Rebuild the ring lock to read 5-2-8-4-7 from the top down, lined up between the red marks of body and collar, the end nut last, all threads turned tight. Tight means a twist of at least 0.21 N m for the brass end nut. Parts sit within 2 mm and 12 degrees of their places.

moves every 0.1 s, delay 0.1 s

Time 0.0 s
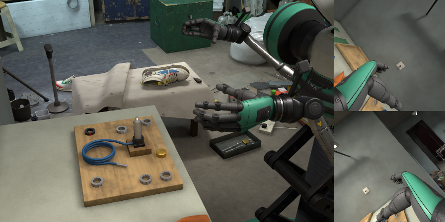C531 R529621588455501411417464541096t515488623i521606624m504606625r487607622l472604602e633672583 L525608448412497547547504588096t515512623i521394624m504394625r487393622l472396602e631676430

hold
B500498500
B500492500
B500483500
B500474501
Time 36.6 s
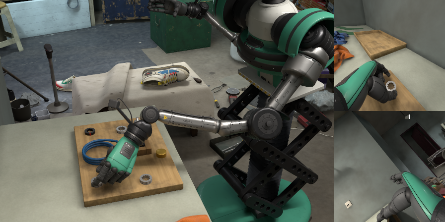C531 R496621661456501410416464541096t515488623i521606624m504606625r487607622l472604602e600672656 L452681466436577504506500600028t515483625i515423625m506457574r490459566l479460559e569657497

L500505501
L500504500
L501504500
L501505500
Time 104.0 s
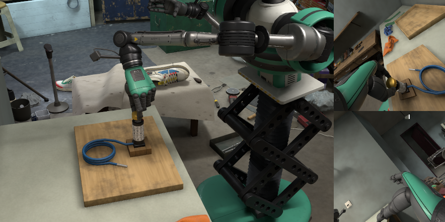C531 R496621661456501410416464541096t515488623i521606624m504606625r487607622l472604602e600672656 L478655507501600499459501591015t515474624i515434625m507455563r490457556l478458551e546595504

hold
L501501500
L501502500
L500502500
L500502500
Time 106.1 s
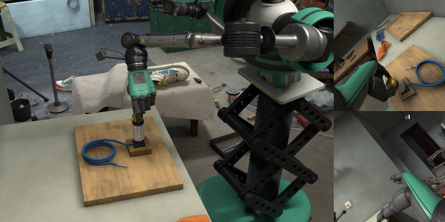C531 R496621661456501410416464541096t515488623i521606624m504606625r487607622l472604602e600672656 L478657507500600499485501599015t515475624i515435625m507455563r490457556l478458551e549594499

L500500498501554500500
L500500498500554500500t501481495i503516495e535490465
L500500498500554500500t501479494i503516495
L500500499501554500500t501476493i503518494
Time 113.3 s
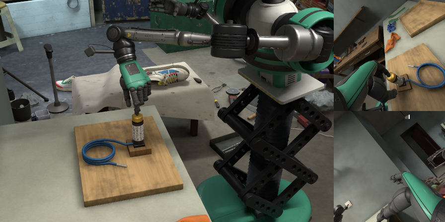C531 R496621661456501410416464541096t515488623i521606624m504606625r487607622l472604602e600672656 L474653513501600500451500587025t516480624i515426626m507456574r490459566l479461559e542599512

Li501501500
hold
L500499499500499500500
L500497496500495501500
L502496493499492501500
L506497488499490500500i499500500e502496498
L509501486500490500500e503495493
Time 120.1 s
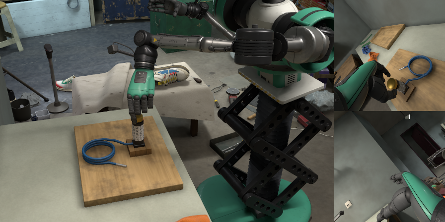C531 R496621661456501410416464541096t515488623i521606624m504606625r487607622l472604602e600671656 L477655507500600501505499600025t515481624i515425625m506456574r490459566l478460559e555595490

L500501501499445498500
L501501501500449498500e475510548
L502502501500455498500e481503550
L500498500499470500500
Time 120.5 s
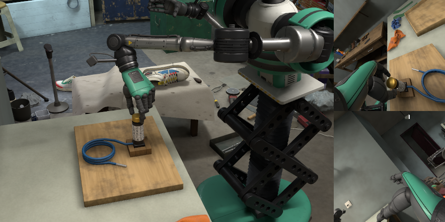C531 R495621661456501410416464541096t515488623i521606624m504606625r487607622l472604602e600672656 L477656507501600500436500577025t515481624i515425625m506456574r490460566l479461560e544601508

hold
hold
hold
hold
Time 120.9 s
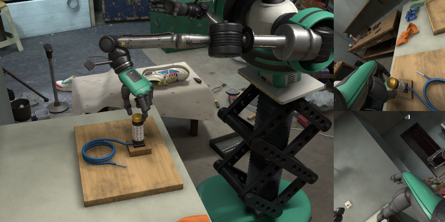C531 R496621661456501410416464541096t515488623i521606624m504606625r487607622l472604602e600672656 L477656508501600500423501564025t515481624i515425625m506456574r490460566l479461560e541601517

L500499500500501501500t500498500i500503500
L501499500t500495500i500506500
L501499499501502501500
L500500499501503501500t500496500i500506500
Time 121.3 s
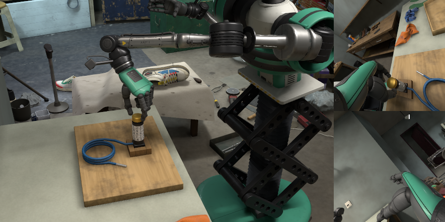C531 R496621661456501410416464541096t515488623i521606624m504606625r487607622l472604602e600672656 L477656508500600500424500565020t515478624i515429626m506456574r490460566l479461560e541600516

L500499499500504500500t500496500
L500499500500506500500t500499500i500502500
L500499500500513500500t501484496i502517495m500500499r500500498l500499498
L500500500500522500500t503470489i505531488m500500497r500500497l500500497
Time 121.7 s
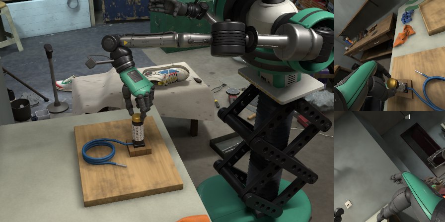C531 R496621661456501410416464541096t515488623i521606624m504606625r487607622l472604602e600672656 L477656507500600500429499570017t515476625i515431626m506456574r490460566l479461560e542599514

L501500500500535500500t503468487i506532486r500500497l501500497e516477474
L501500500500547500500t502470489i504530488m500500497r500500497l501500497
L502500500500553500500t501472490i503529488m500500497r500500497
L502500500500555500500t501473490i504528489m500500497r500500497l500500498
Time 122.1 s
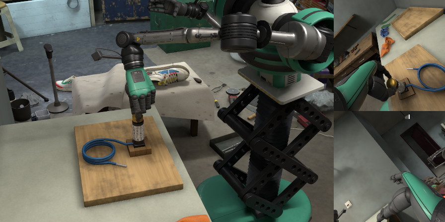C531 R495621661456501410416464541096t515488623i521606624m504606625r487607622l472604602e600672656 L477656507500600500474500597014t517474624i517434625m506456570r490460562l479461556e547591504

L501500500501555501500t501475492i500524491m500500497r500500497l500500498
L501501499501555500500t504478493i496521492m500500497l500499498e535491461
L505502498500555500500t499491497i498508497m500500497r500499497l500499498
L506503497500555500500t498497500i499501501m500500497l500499498e537501464
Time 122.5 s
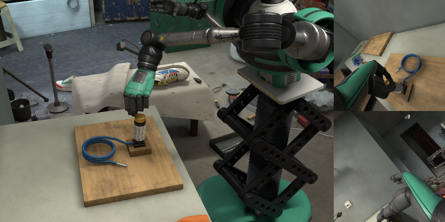C531 R495621662456501410416464541096t515488623i521606624m504606625r487607622l472604602e600672656 L476655508500600501549500587000t519460620i518449621m506456566r490460559l479460553e559585489

L506503497500554500500t497501501i499498501e537505467
L505504495500554500500t496504502i498494502m500499498r499499499l500499499e533512471
L504504495500551500500t494507502i498493502m500499499r499498499e528515476
L503504493500548500500t494506503i499498502m500500501r500498500l500500501
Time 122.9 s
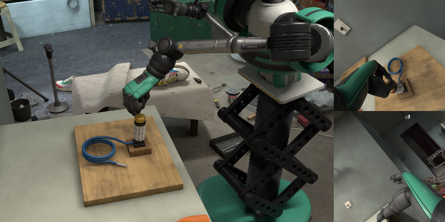C531 R496621662456501410416464541096t515488623i521606624m504606625r487607622l472604602e600672656 L477655509500600500596500529000t523458621i517444623m506456563r490459557l478459551e573587477

L502504493500545500500t492508503i499500501m500500503r500500502l500501502
L501504492500543500500t492510503i500496500m500501504r500501503l501501503
L500504493500542500500t491508503i500501500m500500504r500501504l501501503e501535492
L500504492501544500500t490511503i499495501m500500504l501501503e492542497
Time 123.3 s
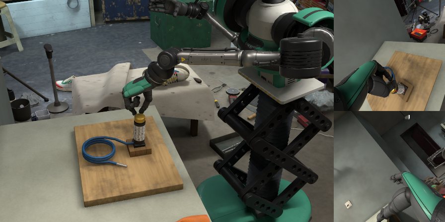C531 R496621662456501410416464541096t515488623i521606624m504606625r487607622l472604602e600672656 L478655510500600500594500467000t526460622i516440624m506456567r490459559l479460554e579594471

L499504491501548500500t489513503i499494501m500500506r500501505l500501504
L498504491501550500500t487515503r500501505l500501504
L499505495501534500500t488511501m500501503r500501503l500500503
Lt491506500m500500502r500500502
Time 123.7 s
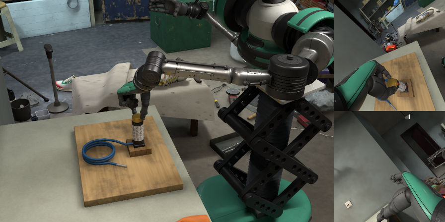C531 R496621661456501410416464541096t515488623i521606624m504606625r487607622l472604602e600672656 L478655508499600500556501417015t515474625i515432626m507456573r490460565l479461559e573607472

L501503499500503499500t495502499
Lt503496500i500504499
Lt505495500
Lt505495500i500505499
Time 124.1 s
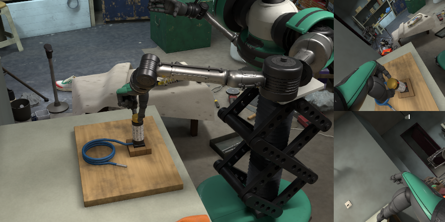C531 R496621661456501410416464541096t515488623i521606624m504606625r487607622l472604602e600672656 L478656508500600500550500414018t511476625i515431626m507456574r490460566l479461559e570609474

L500500500500500500500t504502500i501500499
Lt503508499i501493499
L500499500500500501500t503509499i501492499
Lt500506500i500493500
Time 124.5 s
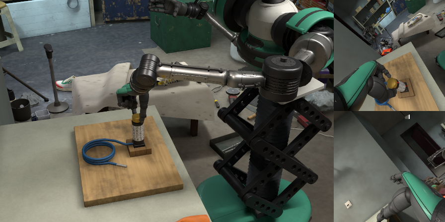C531 R496621661456501410416464541096t515488623i521606624m504606625r487607622l472604602e600672656 L478656508500600500550500414024t516480624i515427625m507456574r490460566l479461559e570609474

L500500500500500500500t499502500i500498500
Lt499499500
hold
hold
L501499501500492499500t500497500i500502500
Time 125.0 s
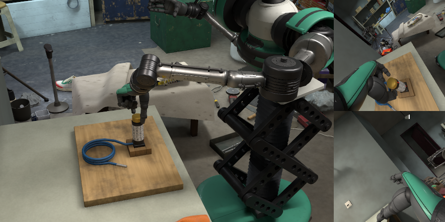C531 R496621661456501410416464541096t515488623i521606624m504606625r487607622l472604602e600672656 L478656508499600500550501414029t515483624i515423625m507456574r490460566l479461559e570609474

L501499501500483499500t500495500i500504500m500500499r500500499
L501500500500469499500t501483497i501515498m500500497r500500498l500500498
L500500500499458500500t500499500i500501500m499500500r499500500l501500500e523483488
L500499500499452500500t499505501i499496501m500500501r500500501l500500501
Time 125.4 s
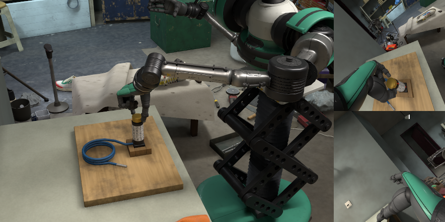C531 R496621661456501410416464541096t515488623i521606624m504606625r487607622l472604602e600672656 L478656508501600500569499427018t516476624i516430624m507456573r490460565l479461559e574607471

L500499501500453501500t500507501i499495501
L499500501500453500500t500503500
L499500500500452500500i500500501
L498500500499449500500i500501500
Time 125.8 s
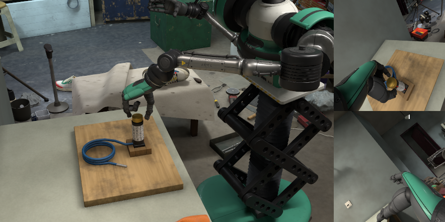C531 R496621661456501410416464541096t515488623i521606624m504606625r487607622l472604602e600672656 L478656508501600500599499484025t515481624i515425625m507456574r490460566l478461560e579599469

L499500500499445500500
L499499500499442500500e467489524
L499499499499440500500
L499499499499440499500e458494537
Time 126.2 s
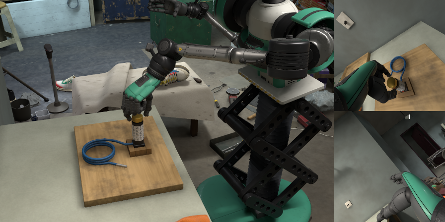C531 R496621661456501410416464541096t515488623i521606624m504606625r487607622l472604602e600672656 L478656508500600501583499555025t515481624i515426626m507456574r490460566l478461560e571595475

L500500500499440498500
L500499500499440498500
L501500501499439498500
L501500501499439499500e467515546
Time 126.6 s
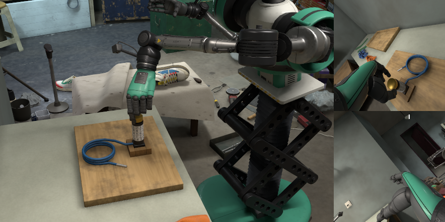C531 R496621661456501410416464541096t515488623i521606624m504606625r487607622l472604602e600671656 L477656507499600501516499599025t515481624i515426626m507456574r490460566l478461560e555595490

L501501501500442499500
L502501501500447498500e476508549
L502501501500457498500e482503547
L499497501499476500500
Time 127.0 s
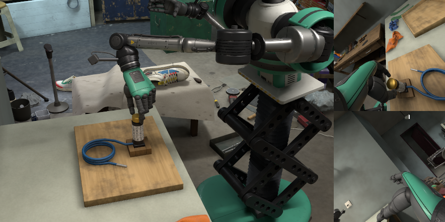C531 R496621661456501410416464541096t515488623i521606624m504606625r487607622l472604602e600672656 L478656507501600501439500579025t515481624i515426626m507456574r490460566l478461560e544601508

L500498501500492501500
hold
hold
Lt500499500i500502500
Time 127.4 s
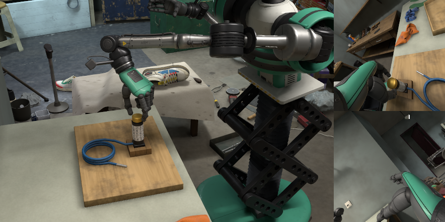C531 R496621661456501410416464541096t515488623i521606624m504606625r487607622l472604602e600672656 L478656507500600500424500564025t515481624i515426626m507456574r490460566l478461560e541600515

L500500501500502499500t500496500i500506500
hold
L500500500500502500500t500496500i500506500
L500500499500504500500t500497501
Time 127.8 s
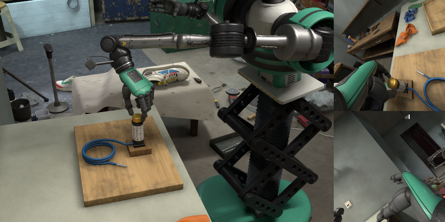C531 R496621661456501410416464541096t515488623i521606624m504606625r487607622l472604602e600672656 L478656507501600500425501566019t515478624i515431626m507456574r490460566l478461560e541600515

L500500500500507500500t500494499i501508498
L500500500500513500500t502477493i504524491m500500498r500500497l501500498
L500500500501522501500t503464485i506536483m500500497
L500499499501537501500t503467487i506532486m500500497r500500497l501500497e515477471
